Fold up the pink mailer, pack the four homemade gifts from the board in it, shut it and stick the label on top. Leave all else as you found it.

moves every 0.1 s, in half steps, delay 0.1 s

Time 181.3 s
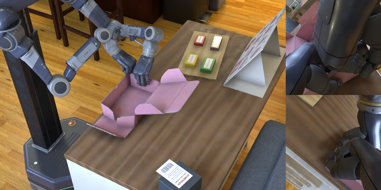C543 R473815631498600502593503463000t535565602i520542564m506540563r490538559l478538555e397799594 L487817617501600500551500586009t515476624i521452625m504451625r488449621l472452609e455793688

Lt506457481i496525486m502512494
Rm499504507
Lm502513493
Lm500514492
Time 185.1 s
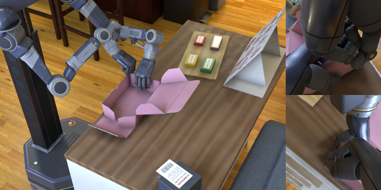C543 R473814631498600501593502463000t535565602i520542564m505540564r490538559l478538555e397799594 L489823619501600500549500587010t516465624i523440625m504440625r488440621l473442609e453795690

Ll500502500
L502502501
Rm500502504
hold
Ll501503499
hold
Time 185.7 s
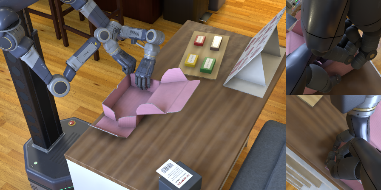C543 R473814631498600501593502463000t535565602i520542564m505540564r490538559l478538555e397799594 L489823619501600500549500587010t516465624i523440625m505440625r488440621l473442609e453795690

hold
R494536500503500511500
R494528498504500509500e498502493
R494522498504500507500
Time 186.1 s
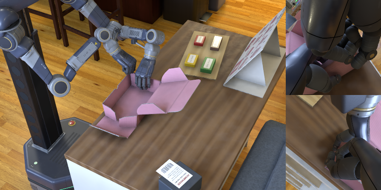C543 R473814631498600501593502463000t535565602i520542564m506540564r490538559l478538555e397799594 L489823619501600500549500587010t516465624i523440625m505440625r488440621l473443609e453795690

R496514499503500505500
R498508499m500502503
R498498499501500502500 Lt504466481i497520492m500511496l500502499
R499492498500502500500
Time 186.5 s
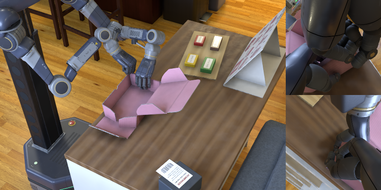C543 R473814631497600501593503463000t535565602i520542564m505542567r490538559l478538555e397799593 L489823619500600500549500587003t516461623i523443624m505443624r488442620l473443609e453796690

R499486498501502498500m500500499
R498488499m500498497
hold
hold
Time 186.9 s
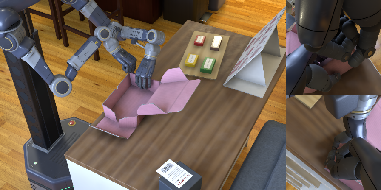C543 R473812630498600501593502462000t535565602i520542564m505541565r490538559l478538555e398798594 L489823619500600500549500587003t517462623i524444625m505443625r488443620l473444608e453796690

hold
R497508497503496505500 Lt502471485i496516492m500508496
R493514494503492511500 Lt501476489i496513494m500506497r500501500l500501500
R493516494502494509500 Lt501480492i496511495m500505498
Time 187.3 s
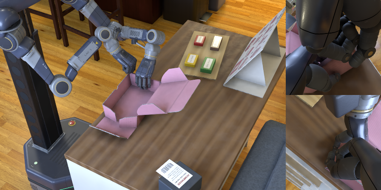C543 R473814630494600502593507465000t535565602i520542564m505540564r490538559l478538555e398798593 L489823619500600500549500587003t516462623i522443625m505443625r488443620l473444608e453796690

R497514497 Lt501483493i498510496l501500500
R496520499 Lt501485495i499509497m500504499l501501500
R496526499 Lt501487495i500508497
R496526501 Lt501488496i499507498l500501500
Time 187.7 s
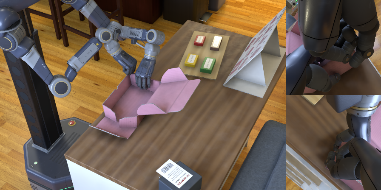C543 R473815630494600502594506466000t535565602i520542564m505540563r490538559l478538555e398798593 L489823619500600500549500587004t515462623i521443625m504443625r488442621l473443609e453795690

R494526500 Lm500504498
Lt501489496
Li500506497r500501500
Rm500502502 Lm500503499
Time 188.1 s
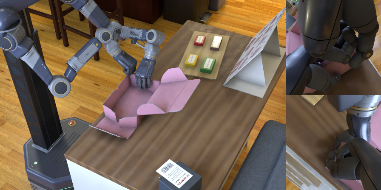C543 R473815630495600502594505466000t535565602i520542564m505539562r490538559l478538555e397798593 L489823619500600500549500587005t515463623i520443625m504443625r488442621l473444609e453795690

Lt500490497i500506498
Rm500502503 L498500499
L498498499r500502499
Rm500502504
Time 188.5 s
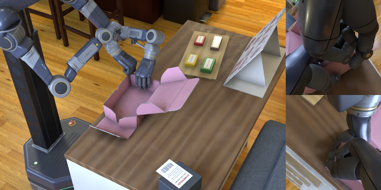C543 R473815630495600502594505466000t535565602i520542564m506540562r490538559l478538555e397799593 L489823619500600500549500587005t515463623i520443625m504443625r488443621l473444609e453795690

Ll500501500
Rm500502504
Rm500502505
R490508499 Lt501495498i500503499m500502499r500501500
R484482498503496505500 L500500500500498500500t501500500i500499500m500500501r500499500l501500500
R479458486 L500498500t500502500i500498500m500498500r500498500l500498500
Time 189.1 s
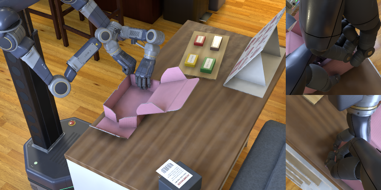C543 R472813629494600502594507467000t535565602i520542564m506542567r490538559l478538555e397799593 L489823619500600500548500588006t515464623i521442625m504442626r488443621l473444609e453796690

R469442469501496498500m500499499 L500498500500498500500t500503500i500497500m500497500r500497500l500497500
R457448446499496496500m500499497 Lt499504500i500496500m500496499r500496500l500496500
R444460424499498496500m500499497 L498498501500498500500t500508500i500492500m500491500r500492500l501492500
R440466409497500495500m500499498e450518463 L498496499t500508501i500492500m500491500r500491500l500492500
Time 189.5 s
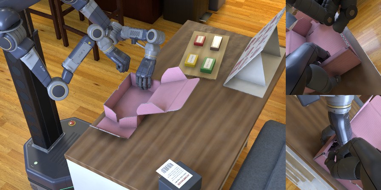C543 R463803618496600502595504469000t535565602i520542564m506541565r490538559l478538555e393800588 L489823619500600500547500588016t515468624i521437625m504437625r488437621l473438609e453796690

R444472401497502495500 L500494500500498500500t500507501l500491500
R454476396499504496500 L500486500498496499500r500496501l499493500
R464480392499506498500 L499474502496496501500
R472484391498508499500 L499464502495496503500
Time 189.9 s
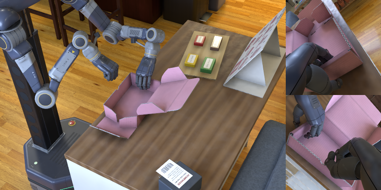C543 R453797595500600501594500466000t535565602i520542564m506540564r490538559l478538555e382804582 L490819619500600498545502589029t515475625i521431625m504431626r488430622l473429609e453795690

R480488386498512499500 L497456503495496503500
R487492384500514500500 L488444505495492503500
R489492383500512500500 L477428508495486503500
R490494410498510499500 L477438508496488501500
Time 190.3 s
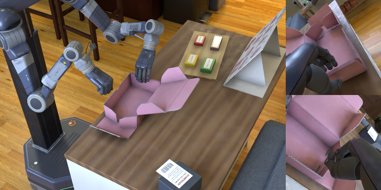C543 R451795569500600501591500458000t535565602i520542564m506540564r490538559l478538555e377803576 L488807620498600494539506592029t515475625i521431625m504431626r488430622l473428609e454795691

R495496459 L486470504
hold
hold
R499500504
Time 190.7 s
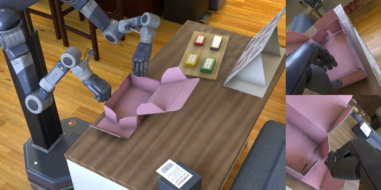C543 R450794563501600500590499456000t535565602i520542564m506540564r490538559l478538555e377803575 L486803621498600493537507593029t515475625i521431625m504431626r488430622l473428609e453795691

hold
hold
R497500503 L496498501
R497500503
hold
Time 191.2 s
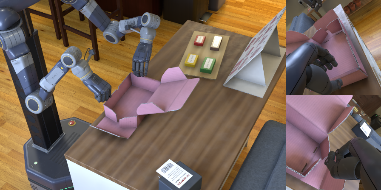C543 R450795563501600500590499456000t535565602i520542564m506540564r490538559l478538555e377803575 L486803620498600493537507593029t515475625i521431625m504431626r488430622l473428609e453795691

L498500501
hold
Ri500499501
Rt499495506i500494512m500499504r500500501
Rt497477518i500500540m500500523r500496511l501497505
Rt493449524i502530559m499526553r499507542l502497526
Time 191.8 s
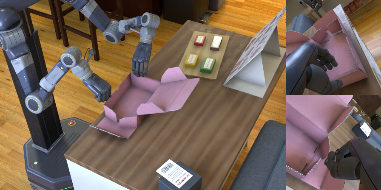C543 R450795564501600500590499456000t534562606i520538570m506539567r490537560l478538555e377803576 L486803621498600493537507593029t515475625i521431625m504431626r488430622l473428609e453795691

Rt487439516i505564548m498559555r497541561l498520549
Rt486447503i502556522m499558535r497569548l493560544
Rt487468496i498538499r499558520l492567521
Rm500519499l497543499
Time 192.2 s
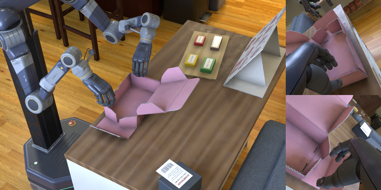C543 R450795564501600500590499456083t521497626i523596627m504593626r487586624l474573610e377803576 L486803621498600493537507593029t515475625i521431625m504431626r488430622l473428609e453795691

Rr500513498l499518493
Lr500501500
R501502496 L492500485500482500500t500506500i500494500m500495500r500495500l500495500
R508506488 L483504458502456501500
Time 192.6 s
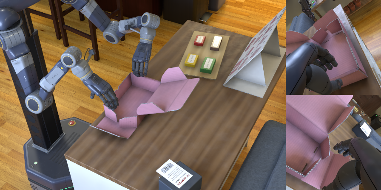C543 R450795564501600500590499456096t515488623i521606624m504606625r488606622l472603603e377803576 L486803621498600493537507593029t515475625i521431625m504431626r488430622l473428609e453795691

R511510482500502500500e501494490 L479516442504444501500
R512510480 L483532443504444499500
R514510481500502500500 L489556451507452498500
R515508483500502500500 L496580463509462498500
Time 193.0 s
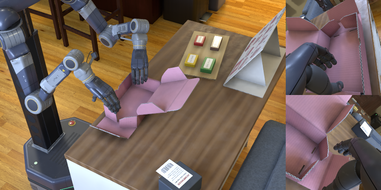C543 R453797559500600500589500455096t515487623i521606624m504607625r487607622l472604602e377802574 L482809608500600496495504600040t515481625i521425625m504426626r488425622l473423609e445801687

R513510485500502500500 L500580477508474500500
R513510485 L501564488504486499500
R513510483498502499500 L501546496502494499500e490506507
R513510483 L498536501
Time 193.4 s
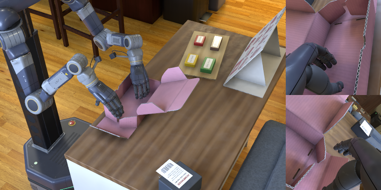C543 R456799556500600500589500454096t515487623i521606624m504607625r487607622l472604602e377802573 L483823604500600502479498598040t515481625i521425625m504426626r488425622l473423609e440803687

R509508490500502500500 L499530504
R505504495 Lt501499500i500499501
L499532504
Lm500498500
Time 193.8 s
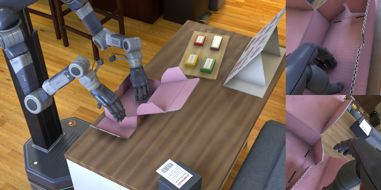C543 R458801554500600500588500453096t515487623i521606624m504607625r487607622l472604602e378801573 L483825603501600501478499598040t514482624i521427625m504427625r488425622l473423609e440803687

Li500497501m500497501
hold
R502498501 Lt501497500
R504498499 Li500496501
Lt501496500
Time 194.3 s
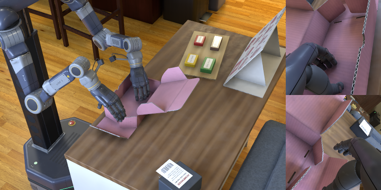C543 R458801553500600500588500453096t515487623i521606624m504607625r487607622l472604602e378801573 L483825603501600500478500598040t515482624i521427625m504426625r488425622l473423609e440803687

R504500499 Li500495501
hold
hold
R504538501 Lt501496501
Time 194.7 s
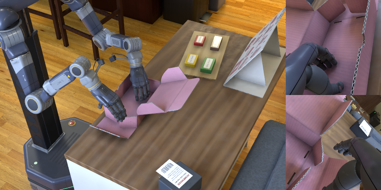C543 R458801553500600500588500453096t515487623i521606624m504607625r487607622l472604602e378801573 L483825603501600500478500598040t515482624i521427625m504426625r488425622l473423609e440803687

R507574506 Lt501495501i500494502
R510574515
R518552526 Li500494501
R523528538 Lt501496499
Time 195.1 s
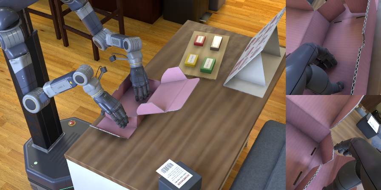C543 R460813556500600500588500453096t515487623i521606624m504607625r487607622l472604602e374805578 L483824603501600500478500598040t515481625i521427626m504425626r488425622l473423609e440803687

R525510544 Lm499499500
R526502542 Lt501496499i500494501
R524500540 Li500493501
R524500540
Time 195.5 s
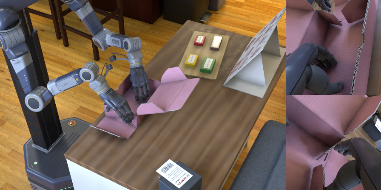C543 R465816566500600500588500453096t512488623i520606624m504607625r487607622l472604602e376805581 L483824603501600500478500598040t515482624i521427625m503425625r488425622l473423609e440803688

R526502542
R524502542t504499500i502501500 Lt501495500i500492501m500500501
R521500537t504499500
R514500523t504498500 Lt501495500
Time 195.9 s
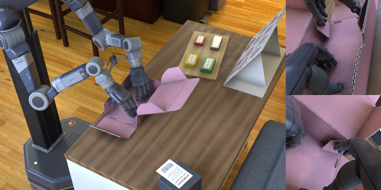C543 R470816575500600500588500453096t515489623i522606624m504606625r487607622l472604602e380804581 L483824603501600500478500598040t515481624i521427625m504425625r488425622l473423609e440803688

hold
Ri499500500 Lt501495499i500492501m501501500
hold
Rt500499499
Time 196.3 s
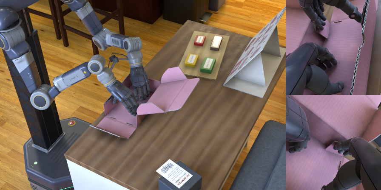C543 R471816576500600500588500453096t517488623i521606624m504606625r487607622l472604602e381804582 L483824603501600500478500598040t515481624i521427625m504425625r488425622l473423609e440803688

Lt501494500
Rt499498499m501501500 Li500491501m500501500
Rt501498500 L497532503
Lm500502500
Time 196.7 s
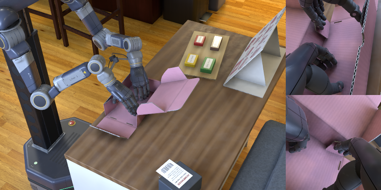C543 R471816576500600500588500453096t517488623i521606624m504606625r487607622l472604602e381804582 L483824603501600500478500598040t515481624i521426625m504425625r488425622l473423609e440803688

Rt499499499 Li499492501
R501502498t498499499
R501504496t497499499
hold
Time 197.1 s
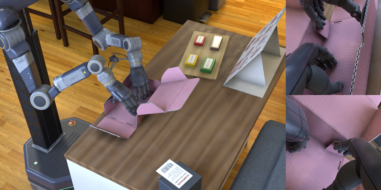C543 R471816576500600500588500453096t516487622i521606624m505606625r487607622l472604602e380804582 L483824603501600500478500598039t515480624i521426625m504426625r488425622l473423609e440803688

Rt499500500m499500500
Rt499502500 Lm499500500
Lt501496500
Rt500506502i500498500m500499500r500498500l500499501 Lm499499500
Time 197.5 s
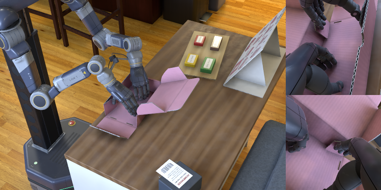C543 R471816576500600500588500453096t514490623i521606624m504606625r487607622l472604602e380804582 L483824603501600500478500598039t515480624i521426625m504427625r488425622l473423609e440803688

R494500484t501516502i500490501m500490500r500490500l501493504 Li500492501m500499500
R483498464t501517502i500487501m500488500r500488500l501492505
R476494452i500486501m500488500r500490499l501492504e480504488
R473488447t500509499i500487500m500488500r500489500l500490504e482502484
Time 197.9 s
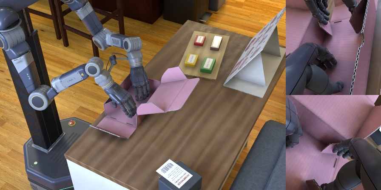C543 R468815571500600500588500453074t515505625i521594625m504595625r487596622l473597606e379805581 L483824603501600500478500598039t515480624i521426625m504426625r488425622l473423609e440803688

R473478447500498500500t500509500i500489500m500488500r500489500l500489502
R475468449501494498500t500510500i500489500m500488500r500488500l500489501
R476458458498482493500t500503500i500494500m500488500r500488500l500488500
R478452467496468491500t500501500i500495500m500495500r500494500l500495500
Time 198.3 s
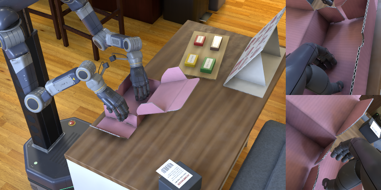C543 R461808559503600499591497459047t515516625i521578626m504579625r487581622l473581609e375804577 L483824603501600500478500598039t515480624i521426625m504426625r488425622l473423609e440803688

R479454471497458489500t500502500i500496500m500496500r500495500l500496500 Lt501497500
R478458473497454487500m500498500r500497500
R478470473500452485500t500501500m500499500
R478482473502450486500t501517496i500490498m500494498 Lt502497499
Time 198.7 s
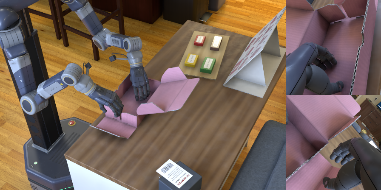C543 R457799553512599499599488488042t515518625i521575626m504575625r487576622l473577609e373803573 L483824603501600500478500598039t515480624i521426625m504426625r488425622l473423609e440803688

R479496471503450488500t500502500i500499500m500499500
R479508469505450489500i500502500m500501500
R479514469506450487500
R479516469506452487500 Lt502497500
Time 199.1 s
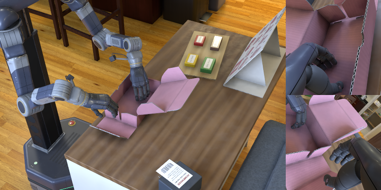C543 R452799548520598509594478525037t515521624i521573625m504574625r487575622l473577609e370802568 L483825603501600500478501598040t515481624i521426625m504426625r488425622l473423609e440804688

R479516469507452490500 Lm501499500
R479516469507450490500
R480518467505450489500
R480518467505450489500 Lt502496501
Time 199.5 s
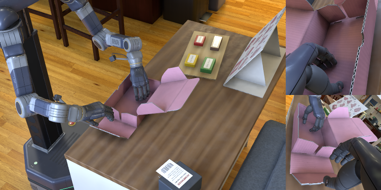C543 R447802540523594523573467560039t515520625i521574625m504575625r487575622l473577609e371795559 L483825603501600500478501598040t515481624i521426625m505425625r488425622l473423609e440804688

R481516470505452489500
R483516470505452489500 Lm499500500
R487512480504466493500
hold
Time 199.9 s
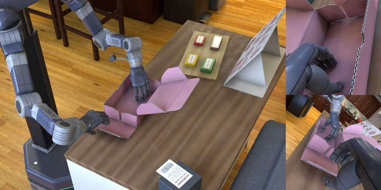C543 R443805535522591534548459578040t515520625i521574625m504575625r487575622l473577609e375786552 L483824603501600500478500598040t515481625i521426625m504425625r488425622l473423609e440803688

R500502500500498500500 Li500491501
hold
R504502501
R508520508507500498500 Li500491501
R512542522514500494500
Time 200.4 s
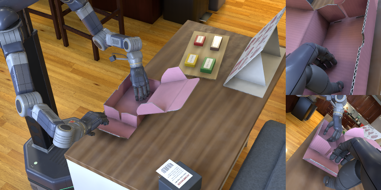C543 R443805535521591535546459579040t515520625i521574625m504575625r487575622l473577609e376784550 L483824603501600501478500598040t515481625i521426625m504425625r488425622l473423609e440803687

R519542535515500492500
R525526544513502491500
R528502547510502494500e498524522 Lt502497499
R528480547
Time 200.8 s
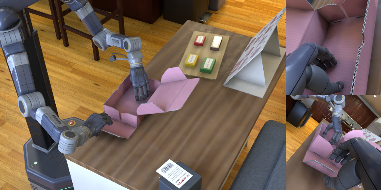C543 R447812544527585545543447573040t515520625i521574625m504575625r487575622l473577609e377790556 L483824603501600501478500598040t515481625i521426625m504425625r488425622l473423609e440803687

R528476549502500499500
R531486554503500497500 Lt501497500i500490501
R531504554505500497500
R530520550505500497500
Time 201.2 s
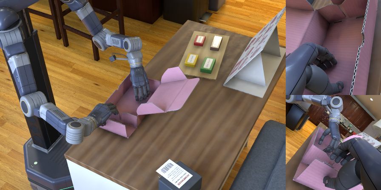C543 R454808555528584547542445572040t515519625i521574625m504575625r487575622l473577609e378795561 L483825603501600500478500598040t515481624i521426625m504425625r488425622l473423609e440804688

R523528538507500498500 Lt501497500
R516526525507500498500t500501499
R509520513
R505510505501500498500
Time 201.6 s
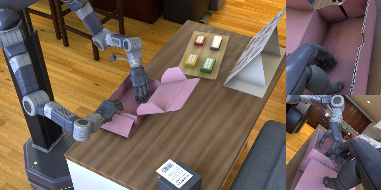C543 R458813563530581550541442570041t515519624i521574625m504575625r487575622l473577609e379797565 L483825603501600500478500598040t515481624i521426625m504425625r488425622l473423609e440804688

R495490488495500503500
R485472471485500508500t500501500 Li499490501m501500500
R478472459480500513500
R476486452477500514500
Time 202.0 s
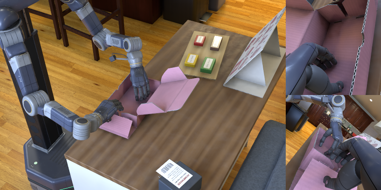C543 R455810559526586544543449574040t515520624i521574625m504575625r487575622l473577609e378795562 L483825603501600500478500598040t515481624i521426625m504425625r488425622l473423609e440804688

R474506445470500517500
R471522442465500521500
R478520459474500518500 Lt502497501i500490502
R490508483488500507500t500499500
